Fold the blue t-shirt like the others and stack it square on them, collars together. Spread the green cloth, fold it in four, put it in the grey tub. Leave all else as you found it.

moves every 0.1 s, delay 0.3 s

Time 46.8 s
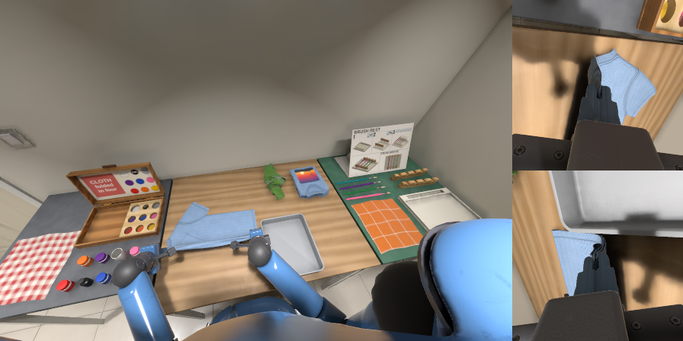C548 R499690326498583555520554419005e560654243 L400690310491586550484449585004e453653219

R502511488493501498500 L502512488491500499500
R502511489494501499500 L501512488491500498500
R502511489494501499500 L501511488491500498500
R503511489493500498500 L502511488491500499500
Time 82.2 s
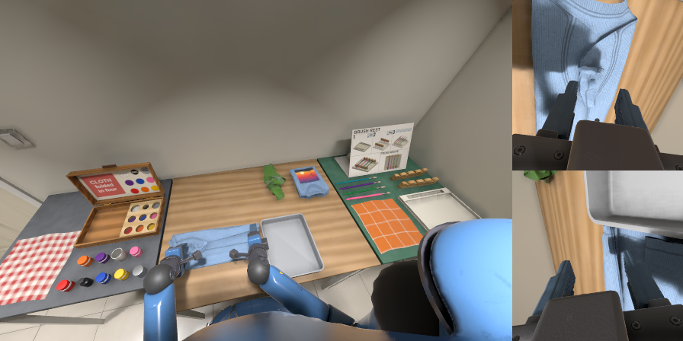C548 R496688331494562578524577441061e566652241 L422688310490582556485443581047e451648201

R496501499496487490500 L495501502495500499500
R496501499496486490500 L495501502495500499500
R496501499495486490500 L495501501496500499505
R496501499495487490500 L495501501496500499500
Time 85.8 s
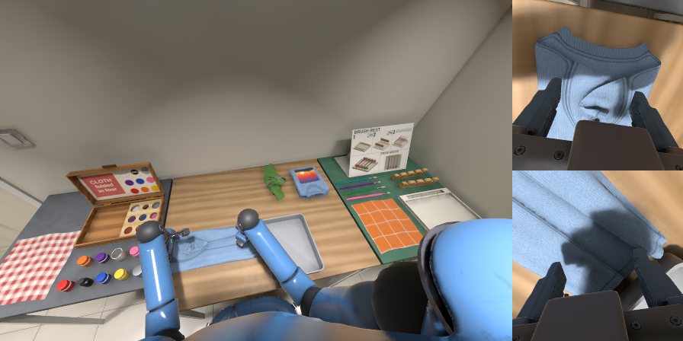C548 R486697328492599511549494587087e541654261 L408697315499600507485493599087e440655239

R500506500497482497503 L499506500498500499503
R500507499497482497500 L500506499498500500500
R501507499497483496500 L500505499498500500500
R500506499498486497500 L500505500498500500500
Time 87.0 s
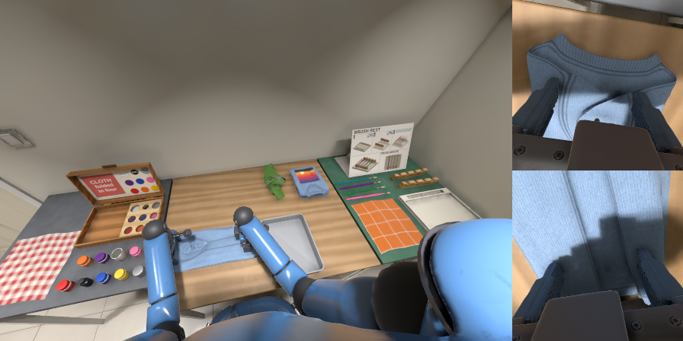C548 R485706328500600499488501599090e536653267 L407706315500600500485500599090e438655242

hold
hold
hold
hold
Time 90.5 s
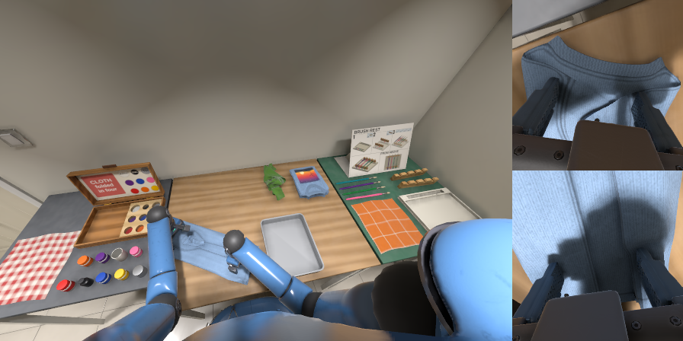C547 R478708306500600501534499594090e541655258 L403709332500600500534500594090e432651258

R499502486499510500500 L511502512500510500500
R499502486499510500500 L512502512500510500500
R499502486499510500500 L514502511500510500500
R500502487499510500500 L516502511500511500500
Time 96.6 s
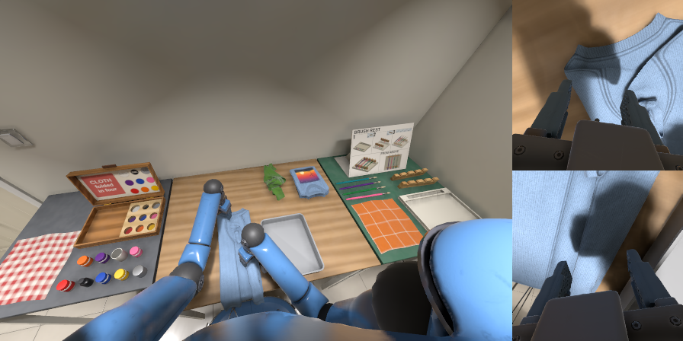C548 R492694308495600499572504570069e549655251 L455697356503600501591498460061e446645276

R498500530501484500500 L497500499501515499500
R497501528500486500496 L498500500500514500500
R496501527500487500500 L499501500500513500500
R496502527501487500500 L499502500500513500497
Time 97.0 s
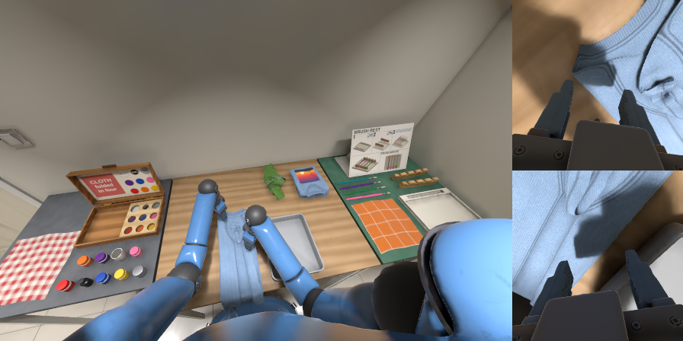C548 R494694324495600498551504586066e542654260 L452697356505600501578496437057e444645276

R496503527501487500500 L499502500500513500500
R496503526500487501496 L499502501500513500500
R495504526500487501500 L499503501500513500500
R494505525501487500500 L499504501500513500496
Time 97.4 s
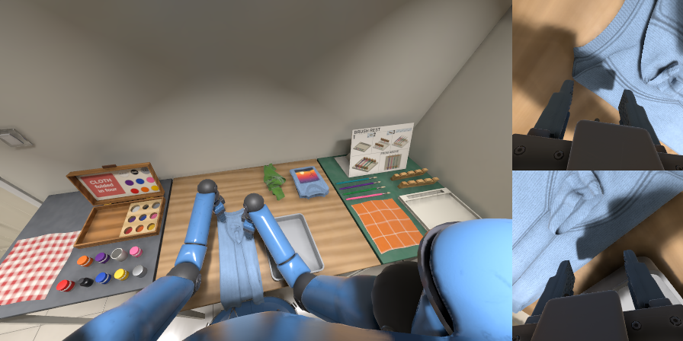C548 R492695336495600497532504595062e537653270 L451697356506600500563496422057e444645276

R494505525501487500500 L500504501500513500500
R493506525500487500496 L500504501500513500500
R491507524500487500500 L499504501500513500500
R491507523501487501500 L499505501501513500500
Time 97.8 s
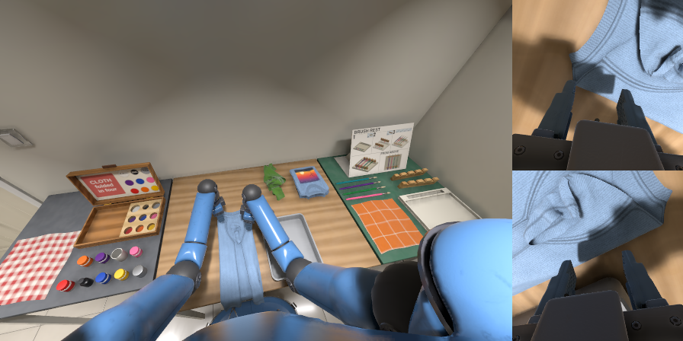C548 R490697348495600496512504599058e532650280 L451699356506600499546496411052e444644277

R492506521501488501500 L500505501501512499500
R492506518501490500496 L500504501500510499497
R494504512501493500500 L500502501500507500497
R496502507500496500500 L500502500500504500497
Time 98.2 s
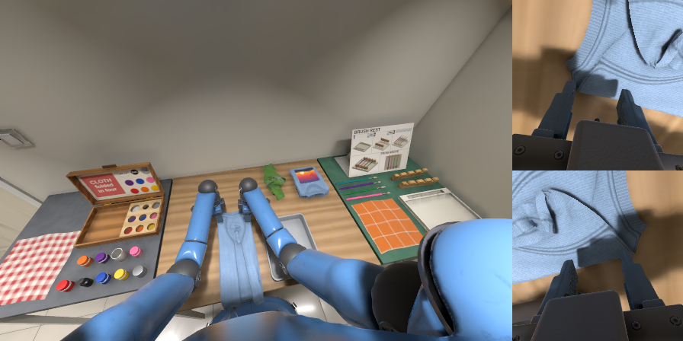C548 R486700358495600495492504600054e528645290 L451701357505600498527497404052e444644278

R498501503500498500500 L500501499500502500497
L500500500500500500497
hold
hold
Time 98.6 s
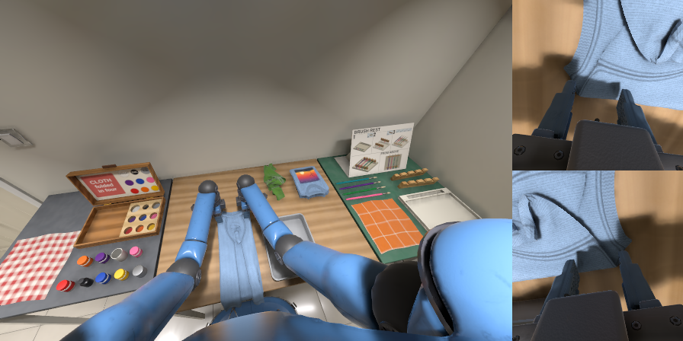C548 R484702363496600495482504598050e524641295 L451702357506600497518496402049e444643279

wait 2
R500502500 L500501499
R500504499 L501503499
R500505498 L501506499500501501500
R499507498 L501507498
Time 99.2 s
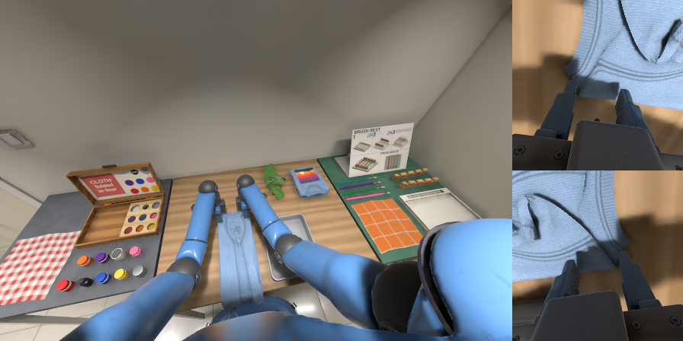C548 R484702363496600495482504598050e524641296 L451702357506600497518496402049e443643279

R499508498501500499500 L501507498500500501500
R499508498 L502507498
R499507499 L501506499
R500504499 L501504499500500501500
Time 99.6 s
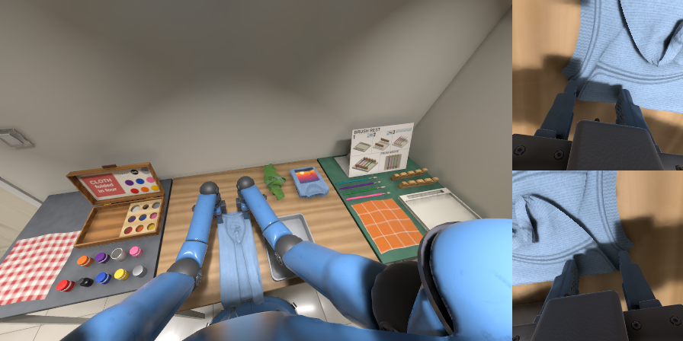C548 R484705363496600495482504598050e524641295 L451705357505600497517497402049e444643278

hold
hold
R500500500 L500500500
hold
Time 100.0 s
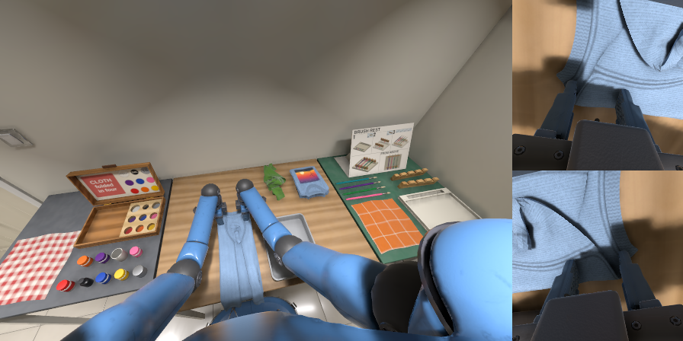C548 R483708362497600496482503598050e524641295 L451708356504600497518497402049e444644278

L500500500
R500501500 L500501500
R500502500 L500502500
L500502500
R500501500 L500502500
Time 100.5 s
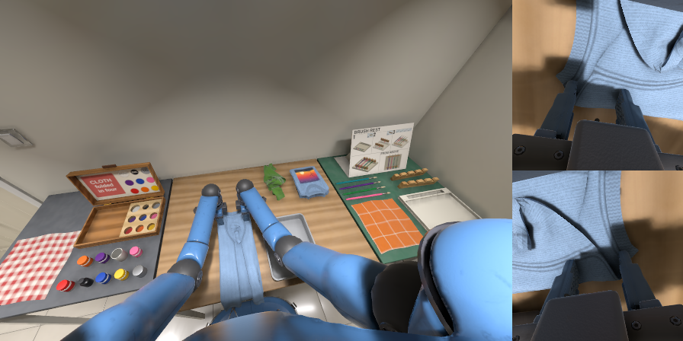C548 R483708362497600496482503598050e524641295 L452708356504600497518497402049e444644278

R500502499
L500501499
R500502500 L501502499
R500502500500500500493 L501503500500500500494
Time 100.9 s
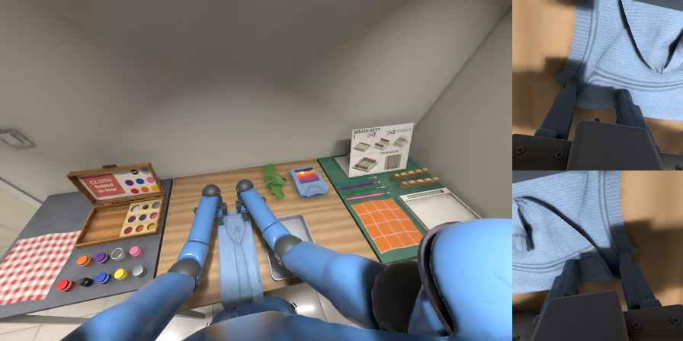C548 R483708362497600496482503598050e524641295 L451709356504600497518497402049e444643279

R500502500
L500503500
R500503500 L500503500500500499490
R500503501500500500497 L500503500500500499495
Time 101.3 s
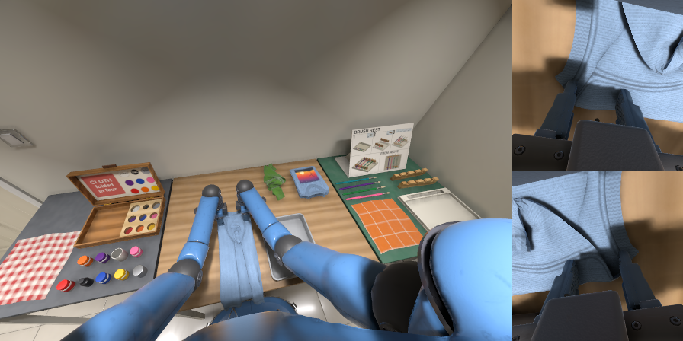C547 R483709362497600496482503598049e524641296 L452709357503600498518497402049e444644279

L500504500500500500505
hold
hold
R500503500500500500494 L500503499499500500493
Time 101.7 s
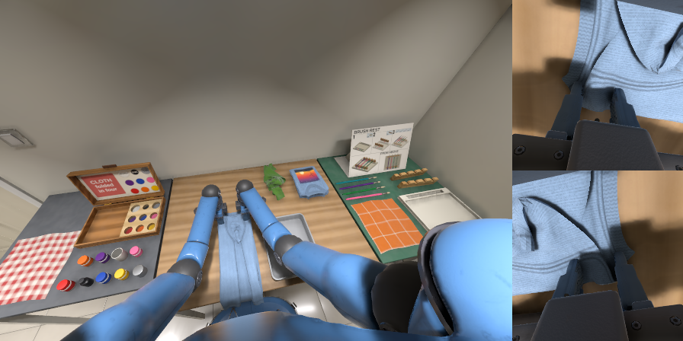C547 R483709362497600496482504598040e524641296 L452709357504600498518497402035e444644279

hold
hold
L500503499500500500504
L500504500500500500510
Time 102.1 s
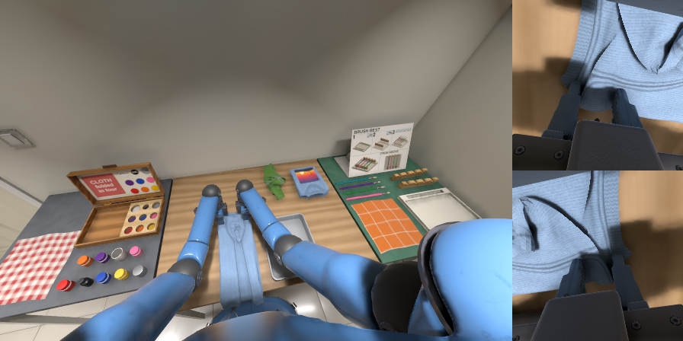C547 R483709362497600495482504598035e524641296 L452709357504600497518497402040e444643279

R500503501
R500503501501500500496 L500503500500500500497
hold
L500504499
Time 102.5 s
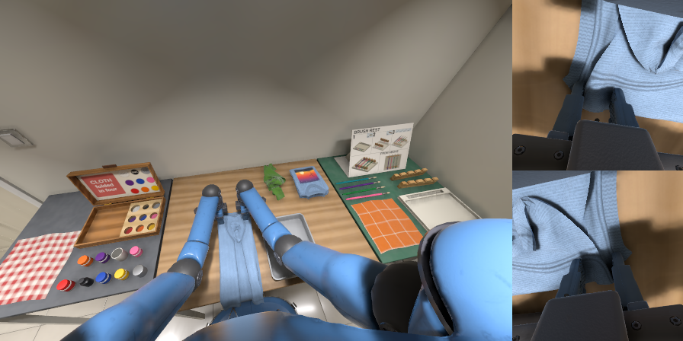C547 R483709362497600496482504598035e524641296 L452709357504600497518496402035e444643279

R500503500500500500500
hold
L499505500
R500504501500500500495 L499505501500500500494
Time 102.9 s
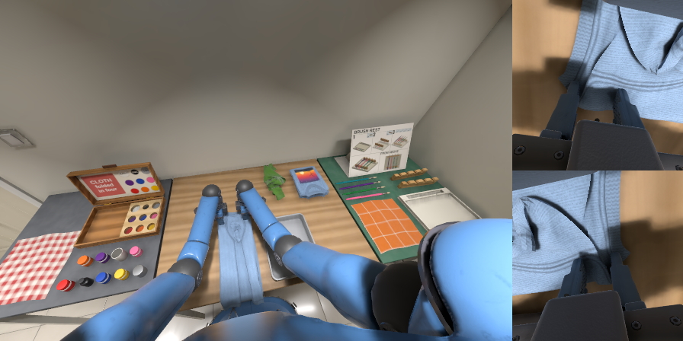C547 R483709362497600496482503598031e524641296 L452709357504600497518497402035e444643279

hold
R500503501500500500495 L500505500500500500495
hold
R500503501500500500494 L499504501500500500495
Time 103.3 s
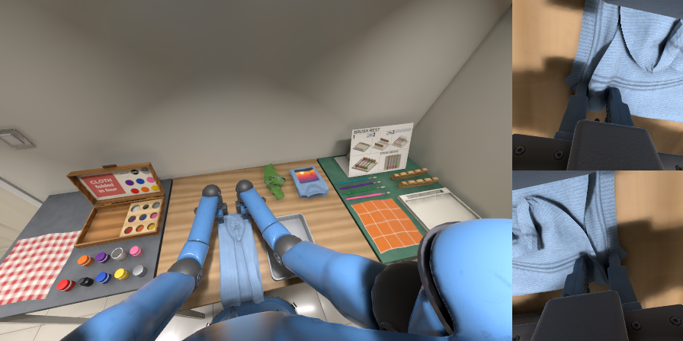C547 R483709363497600496482503598026e523641296 L452709357504600497518496402026e444643280

R500504501
R500504501500500500495 L500505501501500500495
L500504500
R500503500500500500495 L499504500500500500495
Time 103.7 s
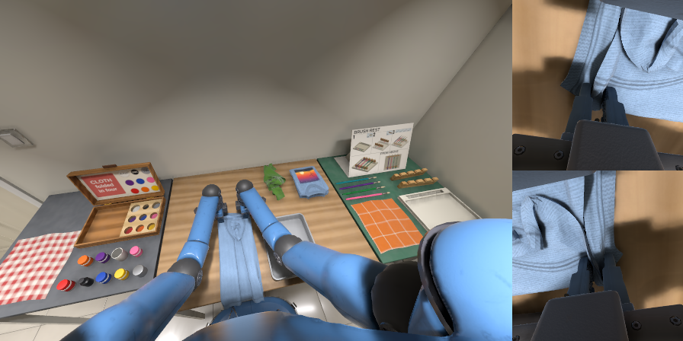C547 R483709362497600496482504598017e524641296 L452709357504600497518496402017e444643279

hold
R501504500500500500497 L500504501500500500497
R501504500
hold
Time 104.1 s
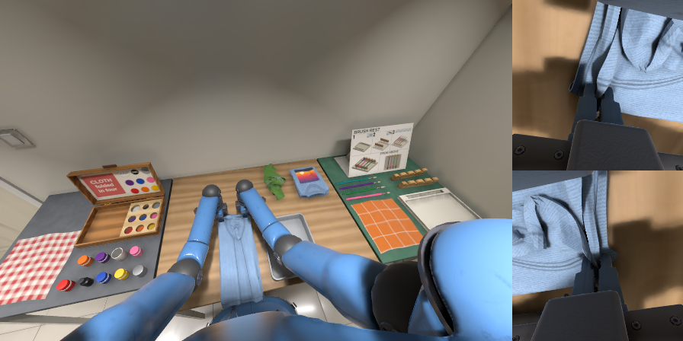C547 R483709363497600496482503598009e524641296 L452709357504600497518497402009e444643279

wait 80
R501503500500500500500 L500503500
R501501500501500500500 L499501500501500500500
R501497499502500501500 L499497500503500500500
R501492499504500501500 L500492499504500500500
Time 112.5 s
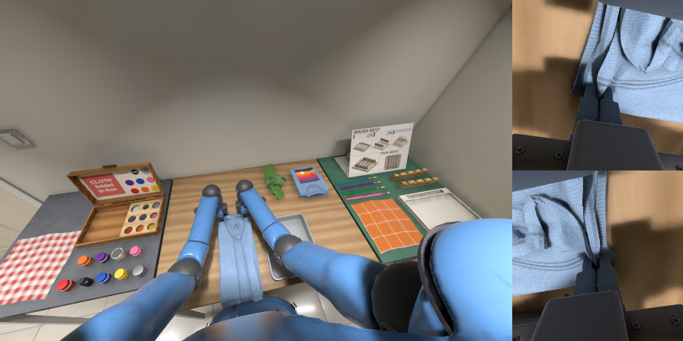C547 R483709363497600496482503598007e524641296 L452709357503600497518497402007e444643279

R501489498505500501500 L500488498505500500500
R501487497505500501500 L500487497506499500500
R501486496505500502500 L500486497506499500500
R501486497505501502500 L500487496505500500500
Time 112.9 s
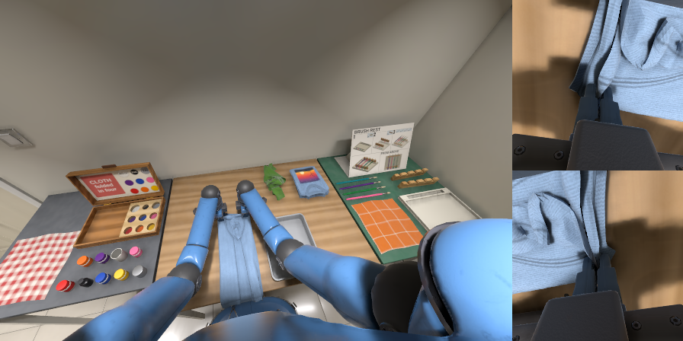C548 R484706362496600501482499598007e525643292 L452706356504600502517501402007e444645275

R501488497506501501500 L500488496506500501500
R501488496507500501500 L501488496507499501500
R502488495508500502500 L501487495508499501500
R502488494508501502500 L500487495509500502500
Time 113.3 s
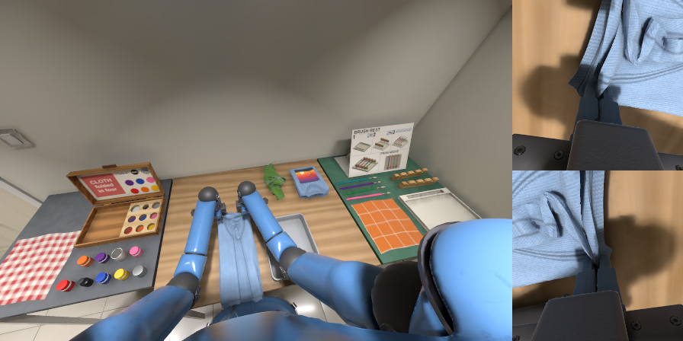C548 R484700361493599509483490598007e528646287 L452700354504599511518510402007e444648270

R502488493509501501500 L500488494509500502500
R501488493509500501500 L501488493508499502500
R501488493508500502500 L502489492508499502500
R502488492508500502500 L502489491509500502500
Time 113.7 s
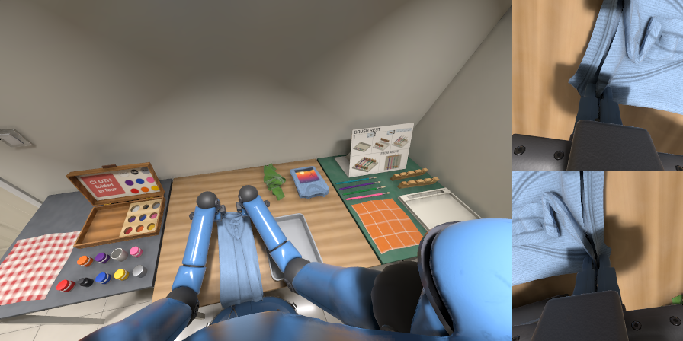C548 R484695358491597521484478596007e531649280 L452695352502597523518523404007e444651261

R502489490509501501500 L501489490509500502500
R502489490509501501500 L502489490508499501500
R502490490508500501500 L502490490507499501500
R501492491506500501500 L501492492507500502500
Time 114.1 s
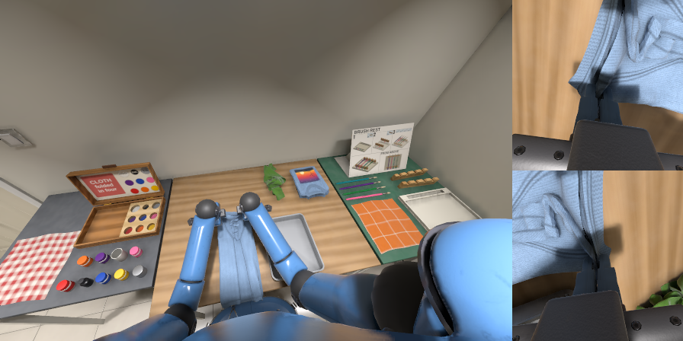C548 R485689355489594533485465592007e535652272 L453690348499593536518535408006e444653252

R501495494504500501500 L501495494505500501500
R501497497503500501500 L501497497503500500500
L500498499
hold
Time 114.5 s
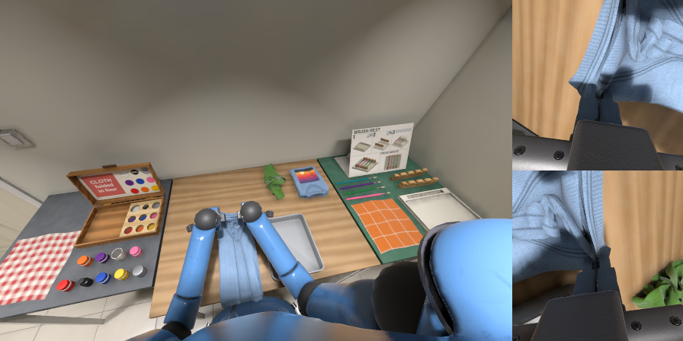C547 R486685351487589543486455588007e539654264 L453686345497589546518545413006e443655243

R500500500
hold
hold
hold
hold
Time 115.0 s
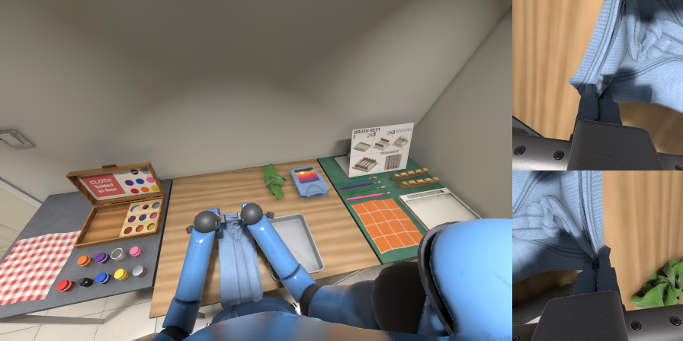C548 R486685350487588545486453587007e540654262 L454685344497588547518547413006e442655241

hold
B499500500
B493500500
B481500500
B467500500
L501497495 B455500500
B446500501
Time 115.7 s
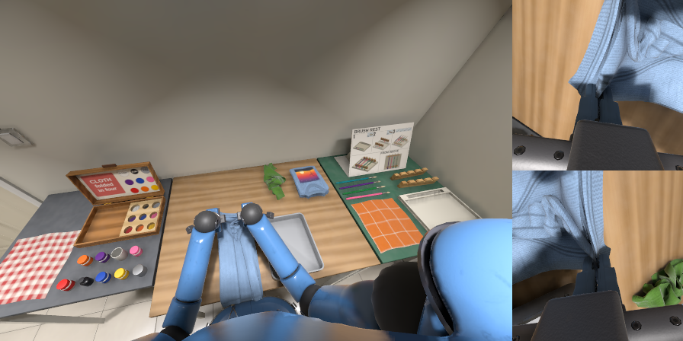C548 R486685349487588545486454588007e540654262 L454685343497588547518546413006e443655240

B441500501
B440500500
B442500500
B448500500
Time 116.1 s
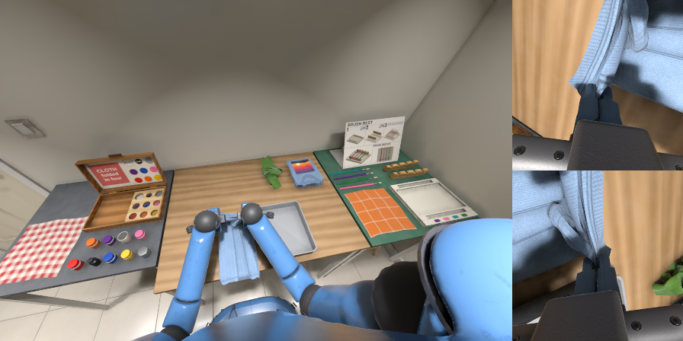C548 R486685350487588545486453587007e540654266 L454685344497588547518547413006e442655244

B456500501
B467500500
B479500500
B492500500
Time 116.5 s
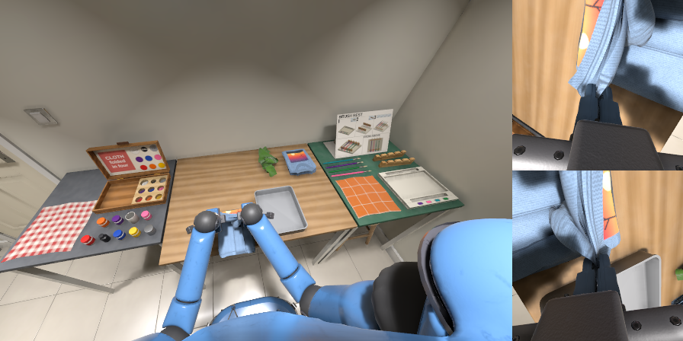C547 R486685350487588545486453587007e540654266 L454685345497588547518547414006e442655244

hold
hold
hold
hold
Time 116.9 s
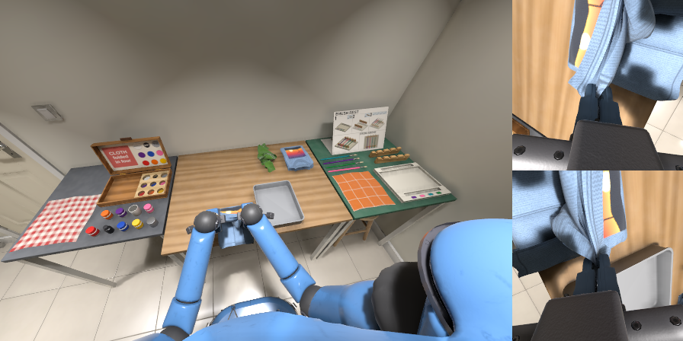C547 R486685351487588546487453587007e540654264 L454685345497588547518547414006e442655242

hold
hold
hold
hold
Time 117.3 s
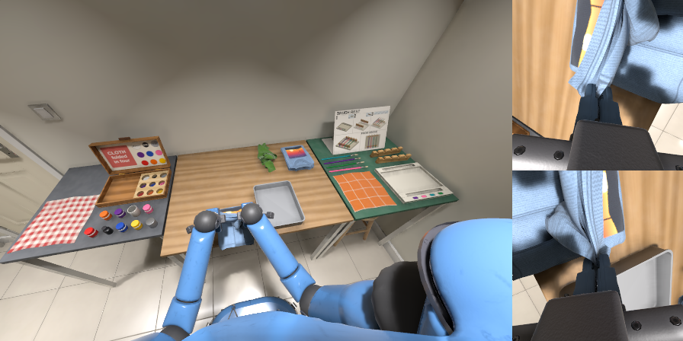C548 R486685350487588545486453587007e540654262 L454685344497588547518547413006e443655240

hold
hold
hold
R500500498501500500500 L500500498501500500500
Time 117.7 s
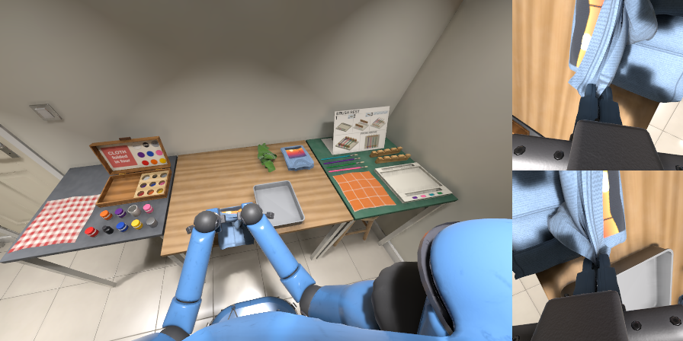C548 R486685350487588545486453587007e540654262 L454685344497588547518547413006e442655240

R501502498502500500500 L500502498502500500500
R502504497504500501500 L501504497504500501500
R502505495505501501500 L501505495505499502500
R502507493507501501500 L501507493507499502500
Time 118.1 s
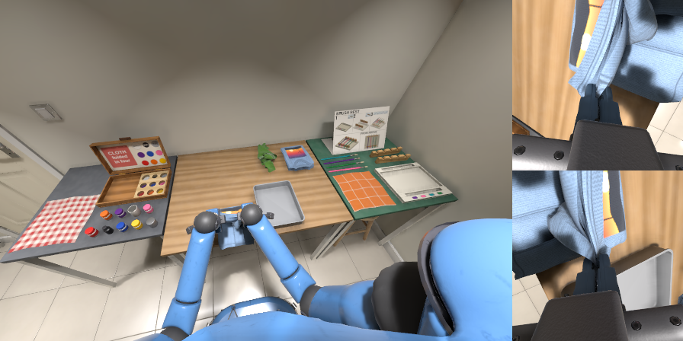C548 R486685350487588546486453587007e540654262 L454685344497588548518547414006e442655240

R502508493508501501500 L501508493508500502500
R503509493508501501500 L502508492508500502500
R503509493508500502500 L501508492508499501500
R502509493508500502500 L501509493508499501500
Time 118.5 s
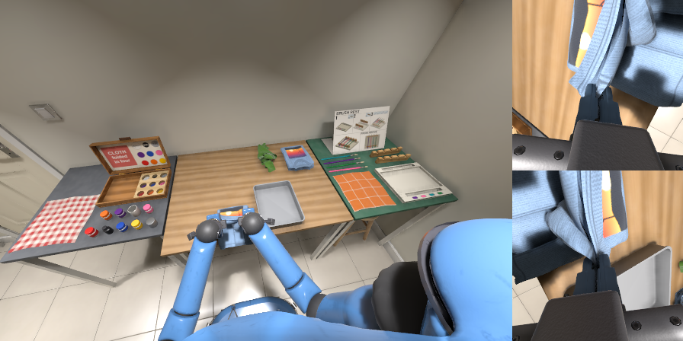C548 R487688347486583553488445583006e544655257 L454688341495583555517555418006e441655234

R502508493508501501500 L501509493508499502500
R502509493508501501500 L501509493507500502500
R502510492507500501500 L501509493507500502500
R502509493507500501500 L501509493507499501500
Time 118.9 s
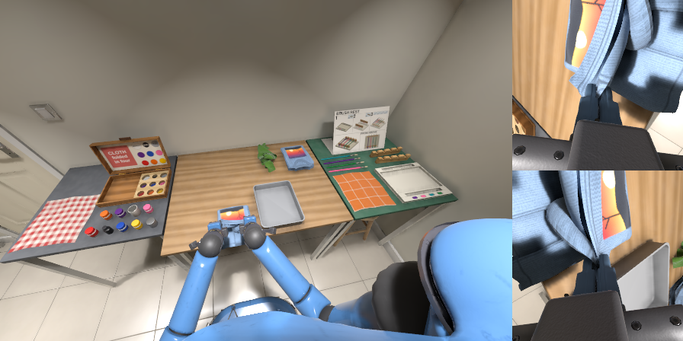C548 R487692344485576563490435575006e550655250 L455692338493576565517565426006e439654225

R502509493507501502500 L502509493508500501500
R502510493507500502500 L502510493508500501500
R502509493507500501500 L502510493507500501500
R502509494507501501500 L501508494506499502500
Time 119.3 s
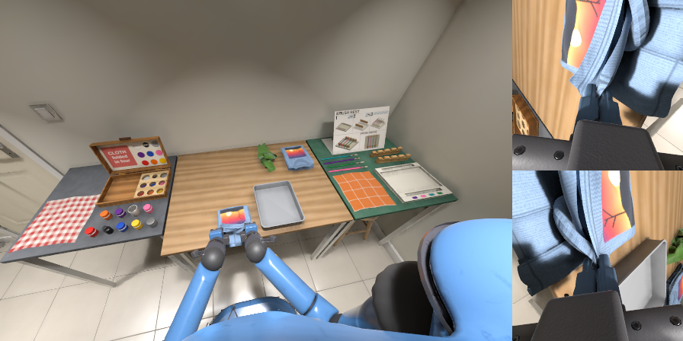C548 R488696341484568571492427568006e556654246 L455696335491568572516573433006e436653218

R501507495506501501500 L500507494506499502500
R501506496504500501500 L500505496
L500504498502500500500
R501501499501500500500
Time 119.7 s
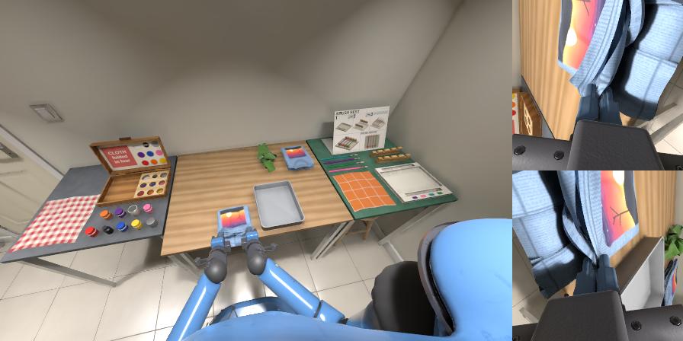C548 R489700338483560578494420560006e560654243 L456700333489560579514580442006e433652214

hold
hold
hold
hold
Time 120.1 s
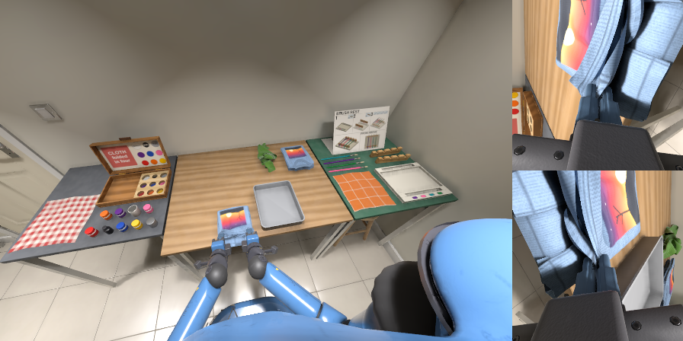C548 R489702337482557580494418557006e561653242 L456702332489558581514582444006e432652212

hold
R500500500
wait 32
R500500500500500500510 L500500500500500500510
hold
hold
hold
hold
hold
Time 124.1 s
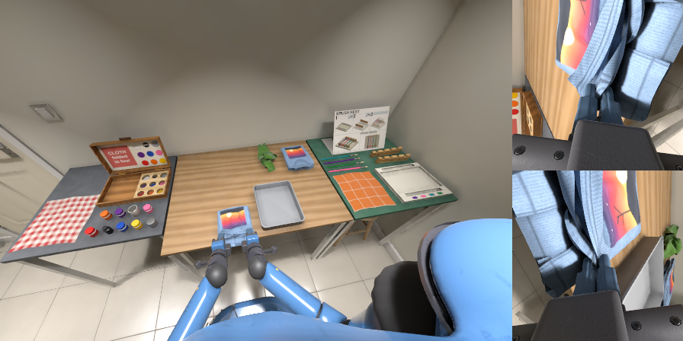C548 R489702337482557580494418557006e561653242 L456702332489558581514582444015e432652212

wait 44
R500499501500500500511 L500498500500500500511
R500497501 L500497501
R500495502500500500523 L499495502500500500523
R500493503 L498493503
R500492504500500500512 L498492504500500500524
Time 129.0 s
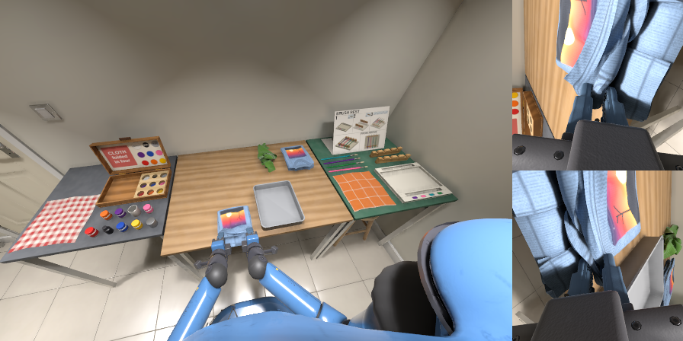C548 R489702338483557580494418557016e561653242 L456701332489558581514582444016e432652212

R499492505 L499492504
R499492504500500500512 L499492504500500500512
R500494503 L499494503
R500497501 L500497501
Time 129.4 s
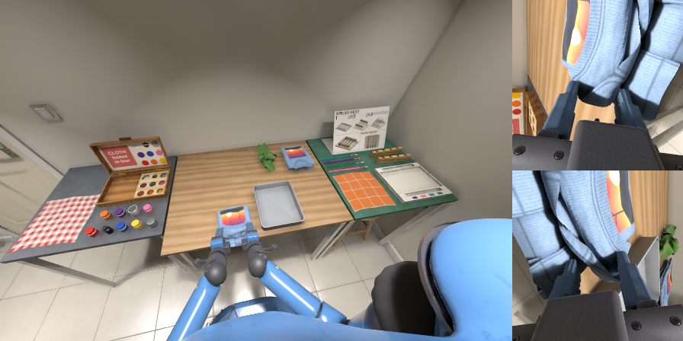C548 R489699339483557580494418557051e561653242 L456699333489558581514582444050e432652212

hold
hold
hold
hold
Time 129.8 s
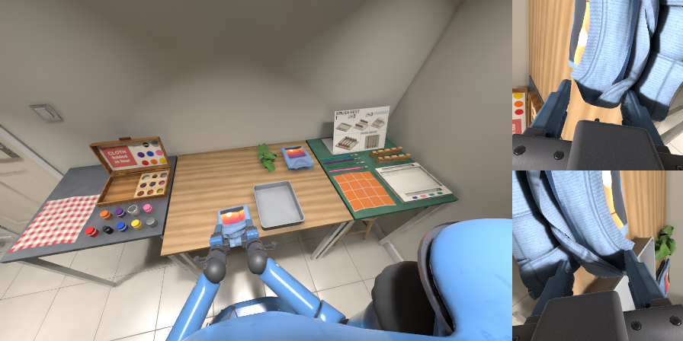C548 R489696340483558580494418557063e560653243 L455696334489558581514581444062e433652213

hold
R500500501499500500504 L500499501499500500504
R500499501498500499509 L500499501498500500509
R500499502496500499500 L499499502496500499500
R500499503493500499504 L499499503494500499513
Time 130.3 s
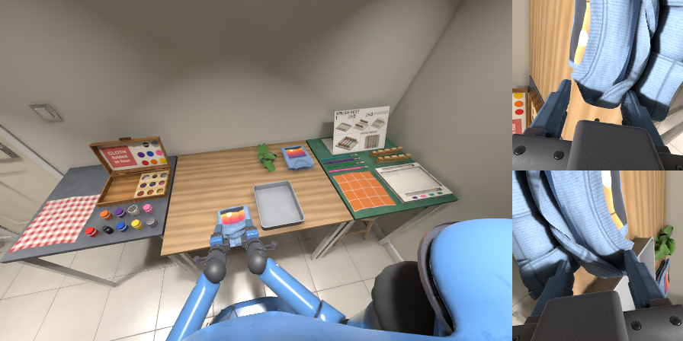C548 R489696340482558580494418558063e560653243 L456696334489558581514581444062e433652213

R499499503491500498500 L499499503492500499500
R499500503491499498505 L500500503490500498505
R499500503490499498500 L500500503490500498500
R500500503490500498500 L500500502490501498500
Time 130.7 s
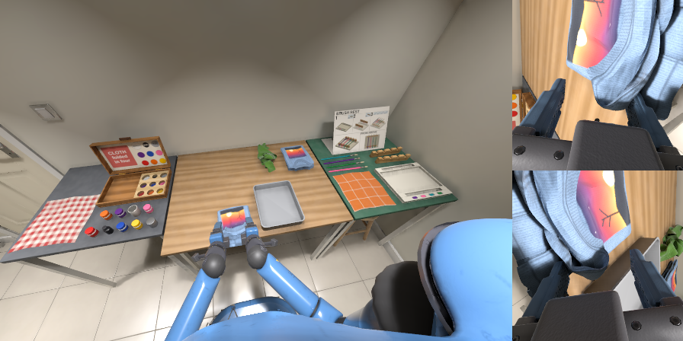C548 R489696341484564575493424564075e558654244 L455696335490564576515577438075e434653215

R500501501490500498500 L500501502490501498500
R500501500490499498500 L500502501490500498500
R500502500490499498500 L500503500490500498500
R500503501490500498500 L500503500490500499500
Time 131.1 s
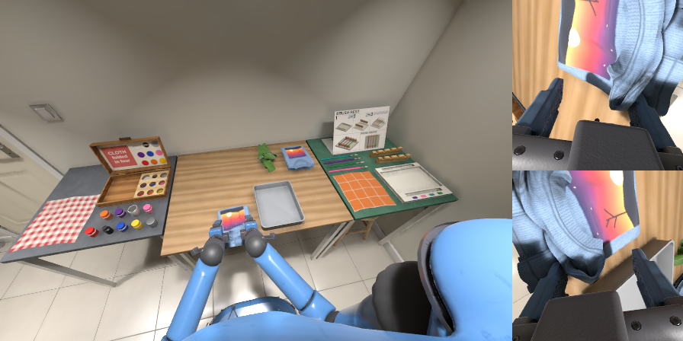C548 R488696342485575564490434575080e554655247 L455696336492575566516566427080e437654220

R500504500489500498500 L500503500489501499500
R500504500489499498500 L500503500489501498500
R500504500490499498500 L500504500490500498500
R500504499490500498500 L500504499490500498500
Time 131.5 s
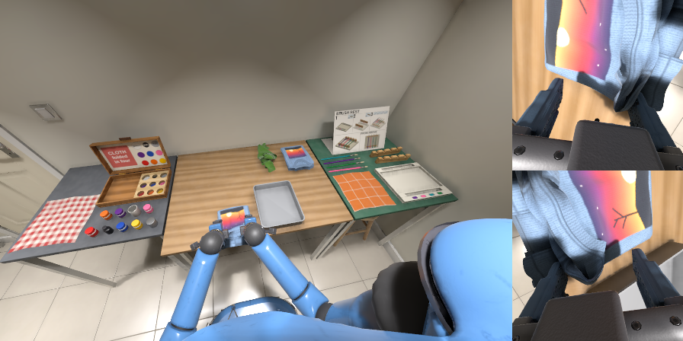C548 R488697343487585552488447584080e549655252 L455697336494584553518553417080e439655227

R500503498490500498500 L500503498489500498500
R500502497490499498500 L501503498490501498500
R501502496 L501502497494501499500
R501500495498500499500 L501500494
